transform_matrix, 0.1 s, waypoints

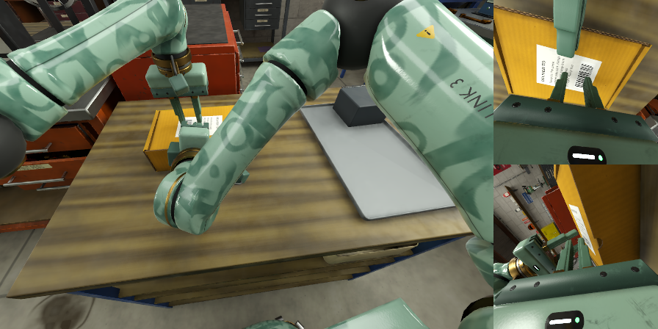R 563 -4 107, 97 -11 -22, -20 21 -96, 11. L 627 7 101, 6 -1 -100, 17 98 0, 30. Base. Head -16 50. Camera 220 -21 378, 62 -18 -77, -27 -96 0
right matrix: -0.146 -0.195 0.970 0.563 -0.973 0.207 -0.105 -0.004 -0.181 -0.959 -0.220 0.107; gripper: 0.011
left matrix: -0.983 0.175 0.056 0.627 0.175 0.985 -0.011 0.007 -0.057 -0.001 -0.998 0.101; gripper: 0.030
base: 0.000 0.000 0.000
head: -0.278 0.872

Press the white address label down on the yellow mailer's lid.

right matrix: -0.247 -0.363 0.898 0.540 -0.941 0.312 -0.133 -0.110 -0.232 -0.878 -0.419 0.120
left matrix: -0.983 0.177 0.051 0.628 0.177 0.984 -0.006 0.019 -0.051 0.003 -0.999 0.084
base: 0.000 0.001 0.000
head: -0.277 0.872
